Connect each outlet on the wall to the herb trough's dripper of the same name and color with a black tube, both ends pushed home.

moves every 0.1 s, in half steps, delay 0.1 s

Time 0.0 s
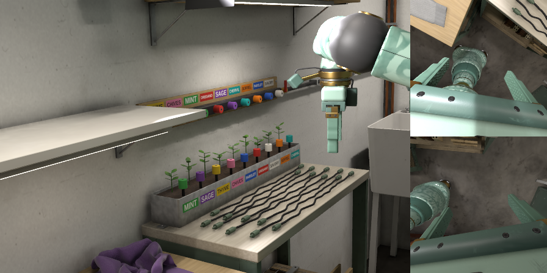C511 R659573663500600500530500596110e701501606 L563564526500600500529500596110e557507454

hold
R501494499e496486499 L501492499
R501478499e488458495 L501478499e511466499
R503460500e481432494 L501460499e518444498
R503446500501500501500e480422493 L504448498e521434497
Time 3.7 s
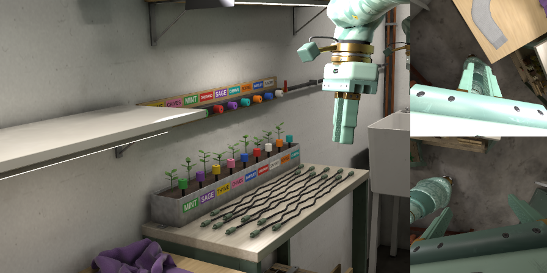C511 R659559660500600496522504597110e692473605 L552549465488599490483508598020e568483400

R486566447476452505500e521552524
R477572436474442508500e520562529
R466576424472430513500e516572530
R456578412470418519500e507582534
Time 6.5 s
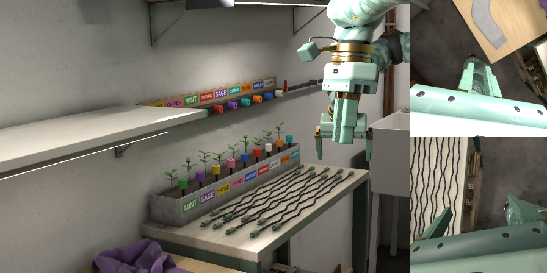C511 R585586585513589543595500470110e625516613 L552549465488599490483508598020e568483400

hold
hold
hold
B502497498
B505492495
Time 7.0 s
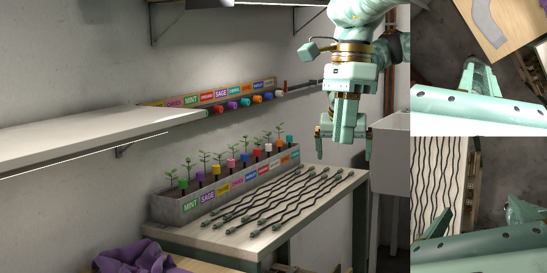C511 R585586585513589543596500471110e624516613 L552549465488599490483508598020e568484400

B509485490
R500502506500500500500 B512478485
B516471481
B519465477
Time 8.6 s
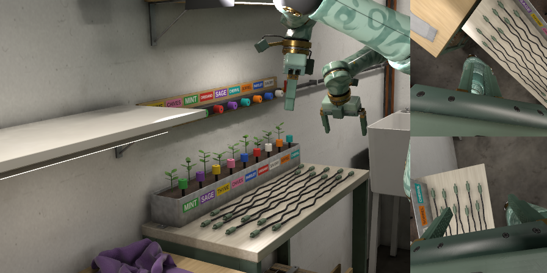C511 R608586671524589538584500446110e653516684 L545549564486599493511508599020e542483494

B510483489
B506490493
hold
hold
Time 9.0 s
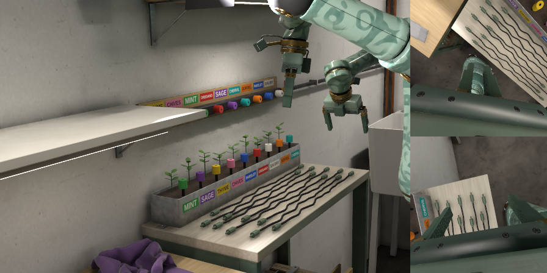C511 R612586679526589537582500443110e658516693 L545549574486599494513508599020e540483507

hold
hold
hold
hold
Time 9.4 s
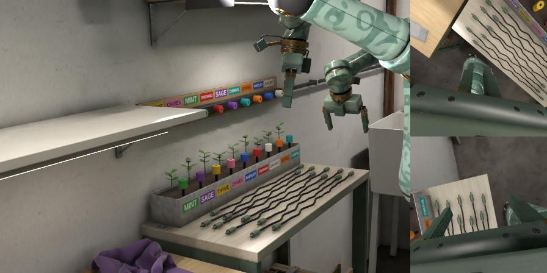C511 R612586678526589537582500443110e658516693 L545549573486599494513508599020e540484507

hold
hold
R489508509500500500482 L482536505499486504500
R480520519500500500463 L462574509499470510500
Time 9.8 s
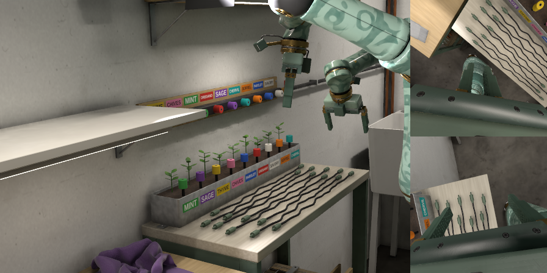C511 R612586678526589537582500443110e658516693 L545550573485599494513508599020e540484507

R473526524 L451594512499462513500
R474524523500498500481 L451592512499462513500
R476522521 L454590509496462513500
R476522521501498501485 L455592511498462514500
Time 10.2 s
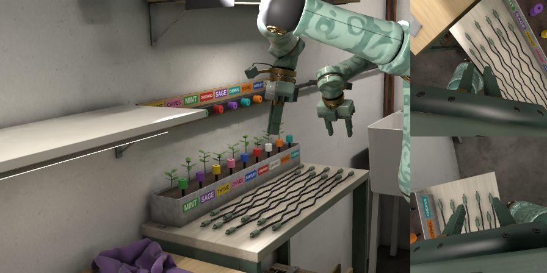C511 R606592683526589537583499444055e655519692 L535569576480597487486510599020e536491514

R473526524 L454590512499462513500
R472528526500500500488 L453590514499462513500
R472528526500500500500 L453584514498464514500
R470532527500498500493 L454582515498464514500
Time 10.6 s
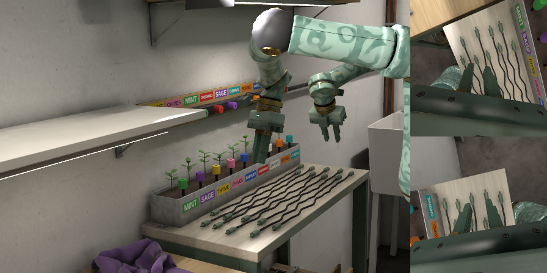C511 R601596688526589537583500444028e651522691 L527585578477595480462510592020e533502524

R468536530 L456578519501462514500
R465540530 L456574522501462514500
R463544532501498501500 L456568522499462513500
R461548535 L456564525498462514500
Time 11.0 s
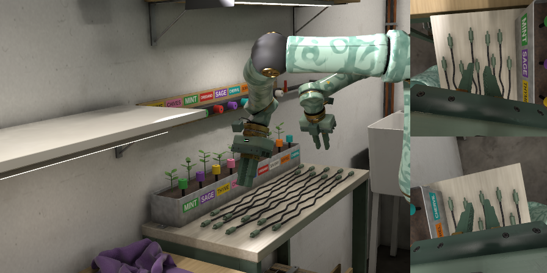C511 R594605695526589537583499444021e646527688 L516604582474592471436506576020e533514535

R459550536 L457562526498464514500
R462548533 L460556526499466513500
R476530521 L474536517500478508500
R490510508
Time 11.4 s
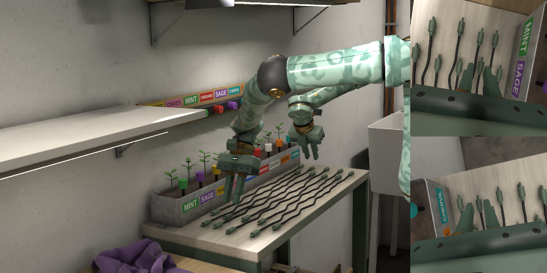C511 R586616702526589537583499445021e638535683 L508616587475589463418501558020e537527547

hold
hold
hold
hold
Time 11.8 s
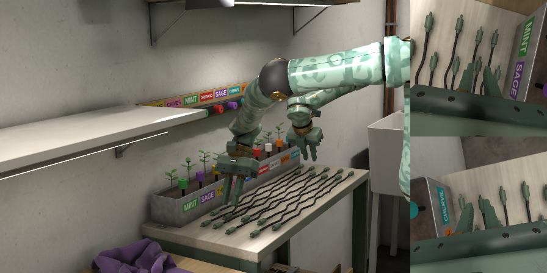C511 R585616702525589538583500445021e637536682 L507616587474589463418500557020e538529549

R501502499 L497510497508500512500
R503506497 L496522496517500523500
R503510497 L496528496518500525500
R501510499501502501500 L497524500514500521500
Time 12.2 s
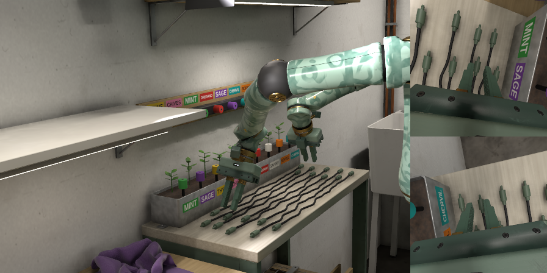C511 R586617702525589538583500445021e637536682 L507620587465588469418488556020e537529546

R501510499 L490514508508500512500
R503510497500502500500 L484506512
R503508497 L485502511
R501508496 L493504505
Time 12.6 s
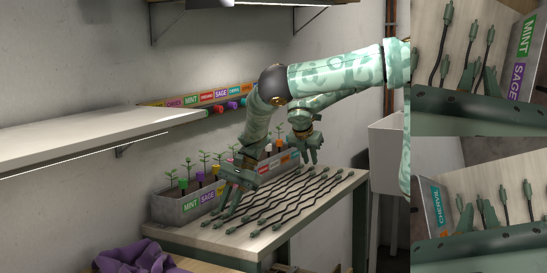C511 R586619702525589538583500444021e637538681 L504622588459587473420479556020e537532545

R501510499 L499506501
R501514499 L501508499
R500514500 L508506494
R500514500 L512502489499500499500
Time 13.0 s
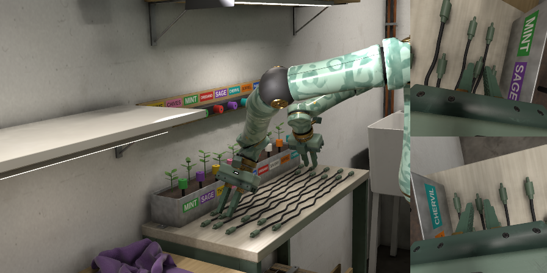C511 R586622701526589538583500444021e637539680 L504624589459587473420479556020e538533546

R501512499 L515500489494500492500
R501512499 L514502491489500485500
R500510500 L508506494485500478500
R500510500 L503508497483500474500
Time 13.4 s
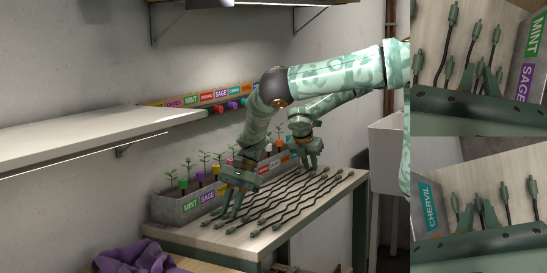C511 R586625701526589538583500444021e636541679 L506624587465588469418488557020e538533547

L503508500489500482500
hold
hold
R500506500500500500479 L503504500500500500480
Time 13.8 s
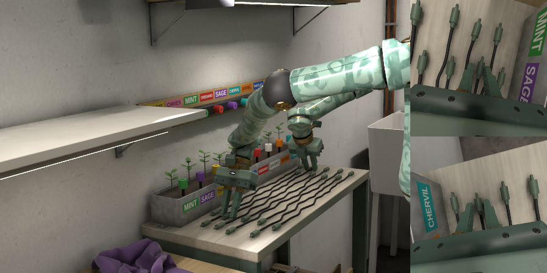C511 R586625701526589538583500444021e636542679 L506625587474589463418500557020e540535551

hold
L499504501
hold
hold
hold
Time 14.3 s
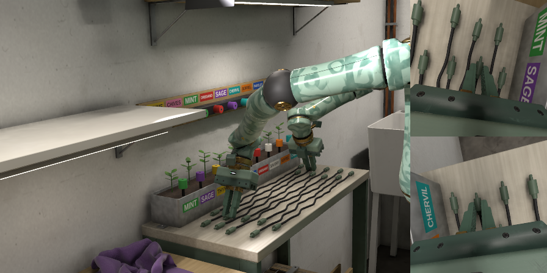C511 R586625701526589538582500443011e635542679 L507625587474589462418500557012e540535551

R499474501500492500500 L500472503508498497500
R499440501500482500500 L500442506518494495500
R500418500500478497500e524448530 L505424510524492495500
R503416497501476496500 L513428512525492493500
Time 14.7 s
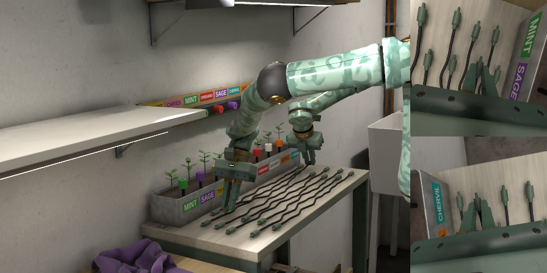C511 R585620702523589539586500449011e638537682 L506620588476591467417498555012e537531547

R500420497501474496500 L521440522526492492500
R499420499500470494500 L526450531528490490500
R497420497500468494500 L532458537531490490500
R497416497501468496500 L533458541533490490500
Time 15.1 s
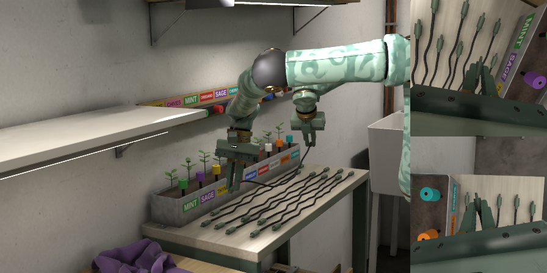C511 R585601701517588545595497469011e642526687 L511606593484598487413492548012e533523537

R498418496501468496500 L536462541533490490500
R498420496500466494500 L539464543533490490500
R496420496500464494500 L539466546535490488500
R496420496501466496500 L539466549535490488500
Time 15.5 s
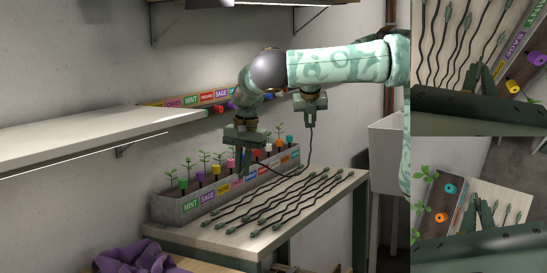C511 R584584701508587548600495494011e647514689 L519598602491599510409488539012e532522529

R493426496501466496500 L538468548535488488500
R491432498500466494500e521468503 L534470549536488490500
R490436499501464493500 L532472554536490490500
R489442501503464494500 L530474554536490490500
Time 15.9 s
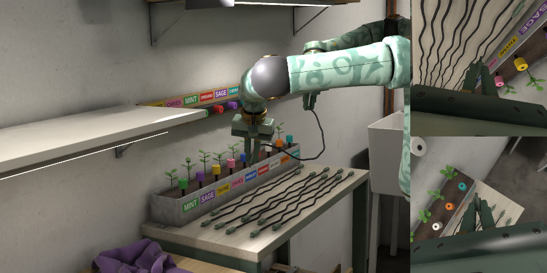C511 R583570700499587549598492516011e652505690 L525593611497595531405487530012e531525524

R486448504501464496500 L527478557535490488500
R483458504500466497500 L521480557535488488500
R478466507501466496500 L519484560536488490500
R475476507501466496500 L515486562536488490500
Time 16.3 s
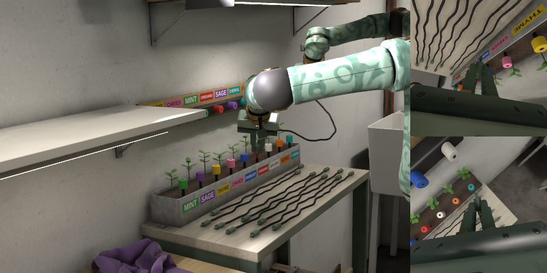C511 R579558701488587548589488544011e656500690 L531587625501583556402489517012e532532522

R472484510501464496500 L508492563536490490500
R470494513501464496500 L503496565536490490500
R467502516501466496500 L499498567535488491500
R464506516501466496500 L498498568535488491500
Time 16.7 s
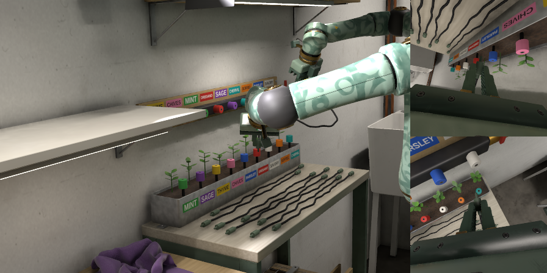C511 R573556703479587545575485565011e656499690 L533586638502566575401493508012e535541525

R464508513501464496500 L498500568536488490500
R467506513501466499500 L498500562533490490500
R479502508501478499500 L496500540521492495500
hold
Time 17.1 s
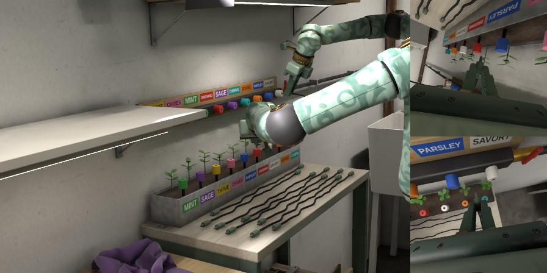C511 R566558706472587540558483579011e654502690 L533586650500549587400499500012e540552531

hold
hold
hold
hold
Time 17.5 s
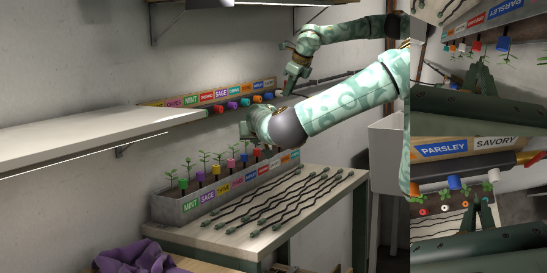C511 R565558706471587539555482581011e654502690 L532586652498546589400500498012e541554532

hold
R503498500
hold
hold
hold
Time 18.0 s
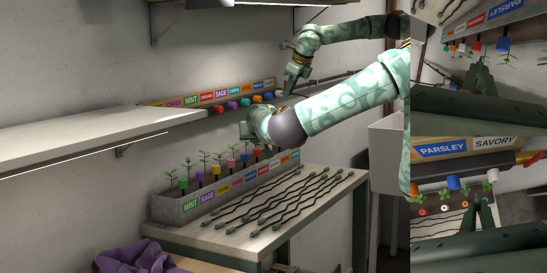C511 R566558707471587539555482581011e654502690 L532586652498546589400500498012e541554532

R488502481 L480504501
R474506466 L460506499
R468506463 L453508498501500499500
R472504472 L462510498
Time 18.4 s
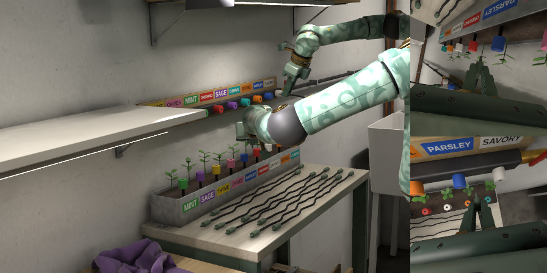C511 R563558703471587539555482581011e651502689 L528587652498546589400500498012e540553533

R479502487 L480512501
R487500499 L494512500
L500508500
R499498501
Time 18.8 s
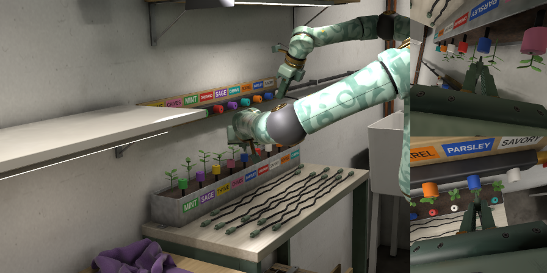C511 R558559700471587539555482581011e646502687 L523590652499545589400500498012e541553534

hold
L501500499
hold
R500500500
R499500501 L500502497
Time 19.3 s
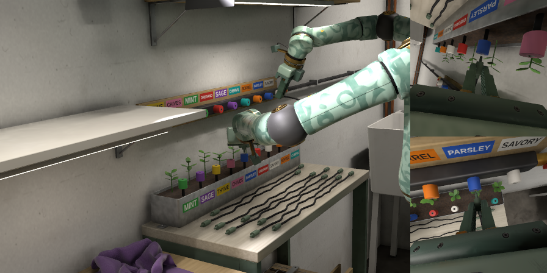C511 R558559700471587539555482581011e646502687 L523590652499545589400500498012e541553534

R494500503 L500506497
R492500506 L501510499
R488498508 L500514500
R488498508 L500516500
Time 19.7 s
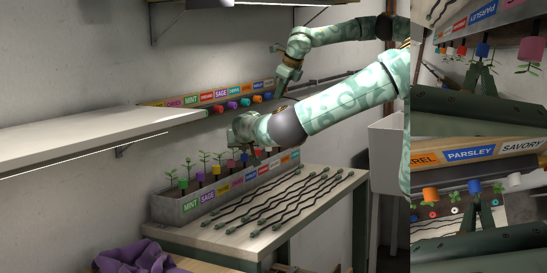C511 R557559701471587539555482581011e645503686 L523592652499545589400500498012e541554534

R490498508
R492498506
L501512501
hold
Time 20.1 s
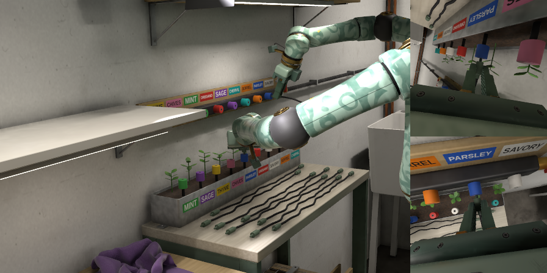C511 R556559702471588538555482581011e644503686 L523592652498544590400500498012e542555534

hold
R486498509 L500522503494502497500
R479498514502500504500 L500532503
R477498517503498506500 L500538503491500498500
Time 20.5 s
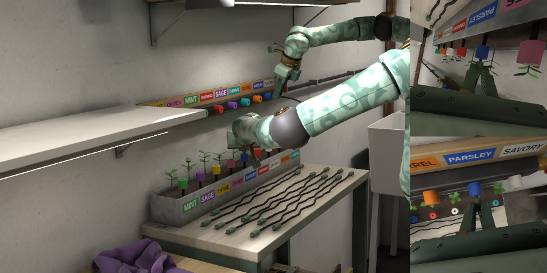C511 R556559702472588538555482581011e643503686 L523592652499545589400500499012e542555535

R474498517505498507500 L499542504490500496500
R474498517 L499546504
R477498517505498507500 L499548504
R478498515
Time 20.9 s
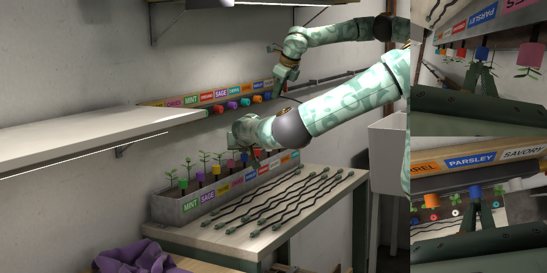C511 R555559702471588538556483581011e642504685 L523593652499545589400500499012e543555536

hold
hold
hold
hold
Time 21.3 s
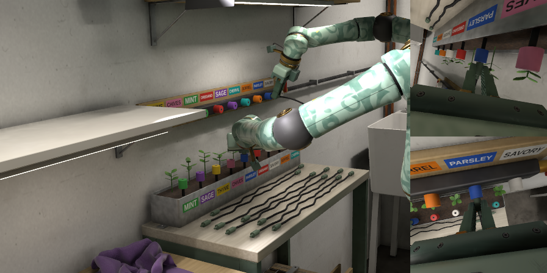C511 R555559702471588539556483581011e642504685 L523594652499545589400500498012e543556536

L500538503490500496500
hold
hold
R481498512504498504500
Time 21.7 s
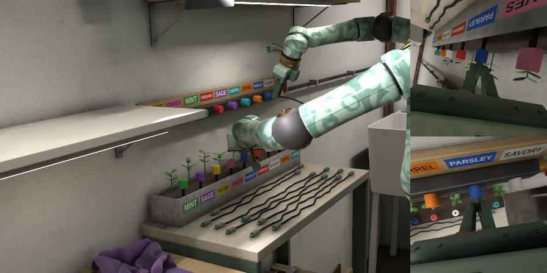C511 R555559702471588539556483581011e642504685 L523594652498545589400500498011e543556536

R484498512 L499540504
R485498511
R486498509502498504500 L499538501
R493498505501498501500 L500518500493500499500
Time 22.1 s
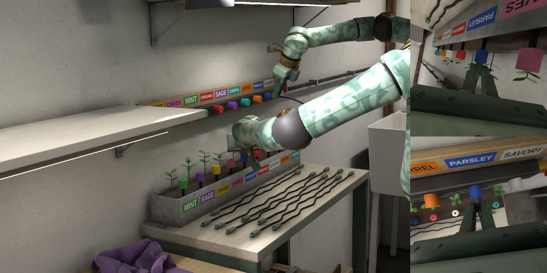C511 R555559702471587539556482581011e642504685 L523594652499545589400500498011e543556536

R501498499500500500500 L500500500499500501500
R503498497499500499500 L501494499
hold
hold
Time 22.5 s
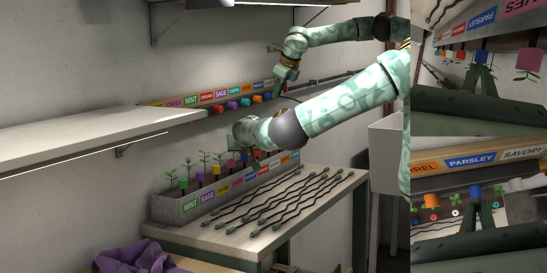C511 R555559702471588538556483581011e643503686 L523594652499545589400500498011e542555534

R503498497
R503498497500500500516 L500494500500500500517
hold
hold
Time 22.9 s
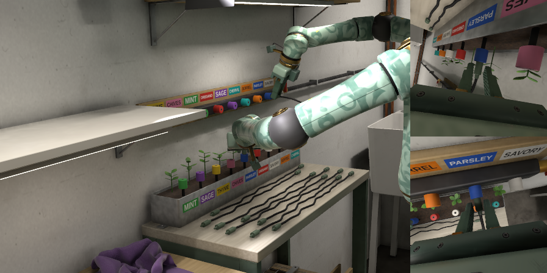C511 R555559702471588538556483581027e643503686 L523593652498545589400500498028e542555535

hold
hold
L501502499
hold
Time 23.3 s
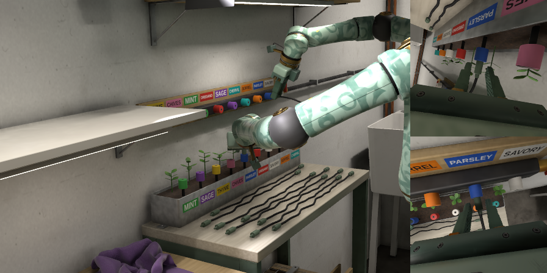C511 R555559702471588538556483581027e643503686 L523594652499546589400500498028e542555535

hold
hold
R518472484500504500494 L510472468500502500493
R535450467501508501493 L521442441499502501492
R546452461500514503500 L534418439496502502500
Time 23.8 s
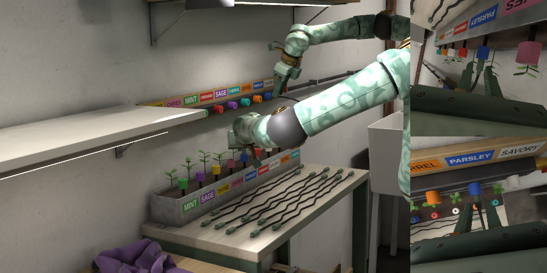C511 R557556701472588539557483580020e644501686 L524591648499546589400500499020e541554532

R550474462499520501500 L547408456494502503500
R554490470499524501500 L555404472493502502500
R554496470499524501500 L558402474493502502500
R554498470499526504500 L557406470492504503500
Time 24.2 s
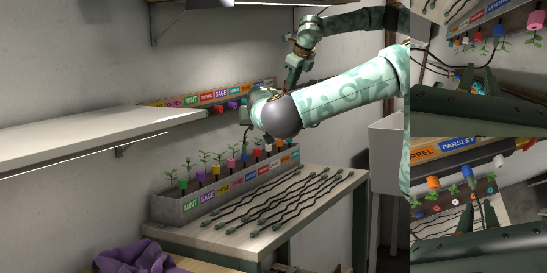C511 R567551693476587543568484571020e650495687 L533572640499549587400499500020e536546520

R554498468499526504500e522496506 L553412465489504503500
R555500466499526501500e522496506 L547424456486506504500
R554502468499526501500 L540440447485506505500
R554504468499526501500 L533454433482506505500
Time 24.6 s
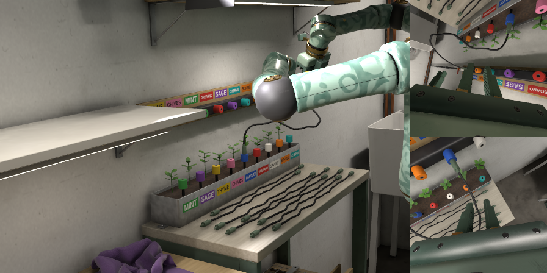C511 R578550687482587546580486558020e655494688 L544555632500556583400496503020e533536517

R553504465499526501500 L526470421479508505500
R555506463499526501500 L518486408476510508500
R553508465500526503500 L510502399474510508500
R551514465500526503500 L503520389471510509500
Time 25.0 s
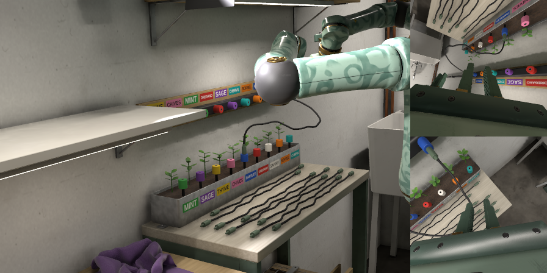C511 R589552680489587548590488542020e658492688 L548550615501567574401492509020e532526507

R548520465497526503500 L497534387469510510500
R545532468497526503500 L493546388468510509500
R542544471499526501500 L490554394468510509500
R540556474499526501500 L489564401468510509500
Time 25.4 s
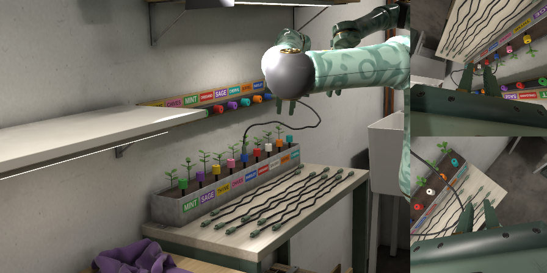C511 R599557673496587549596491525020e659493689 L547558593501581558402488517020e536521492

R534566477500524503500 L487572407468510509500
R530576479500524503500 L483580412467510510500
R527584482500524503500e476560508 L480584417468510512500
R523592483497526503500 L479590425469510510500
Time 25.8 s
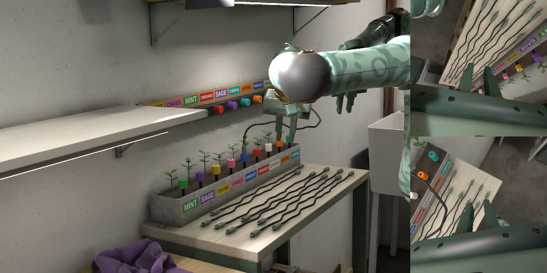C511 R606571668503587550599493507020e654500690 L544573574498592539405486527020e540522481

R521594486497526503500 L477590433468510509500e504508493
R514592491499524504500 L472588442468510509500e496508507
R506586497500524503500e474548493 L466582454469510510500
R494578503500526503500e475542491 L460574467469510510500
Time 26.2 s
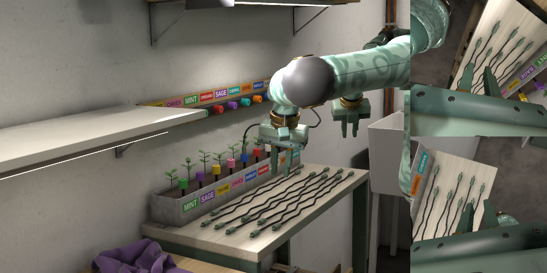C511 R610591665510587547599495488020e650514690 L538592560494598518408488537020e541524479

R483568509499526504500 L452566478469508510500
R474560517499524504500 L444556493469508510500
R464552524499524504500 L441550506469510510500
R455542532499524504500 L433540523471510511500
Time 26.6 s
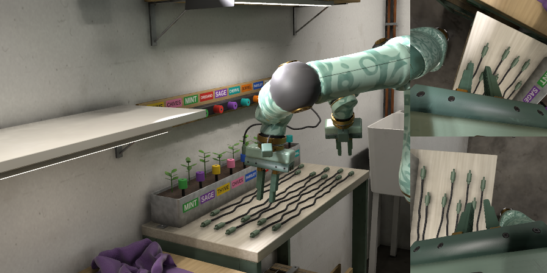C511 R606605668517588545595496470020e645524688 L528605557488599497412491546020e537527488

R445536537499524504500 L427534534471510511500
R438528541500524506500 L421526542472510510500
R433526545500524506500 L419524548471510509500
R432524546499524504500 L419524551469510510500
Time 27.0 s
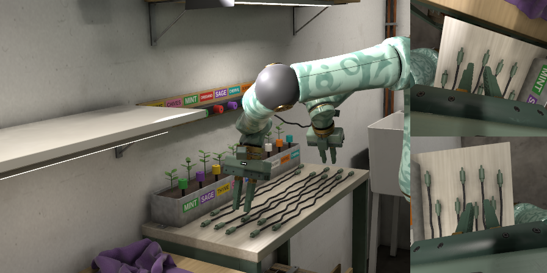C511 R594612676523588541588499453020e640530685 L512613563480595477416496554020e532529508

R437524543499522504500 L425522548472508510500
R460514526500514503500 L452512532483506507500
R483502509
L499498499
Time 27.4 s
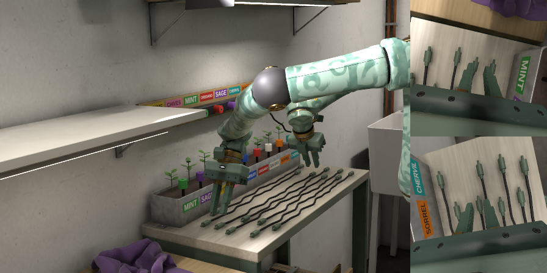C511 R584617683527589537581499442020e632535679 L499616571474589463419501558020e533532531

L501498499
L501500501501500501500
hold
L500498500
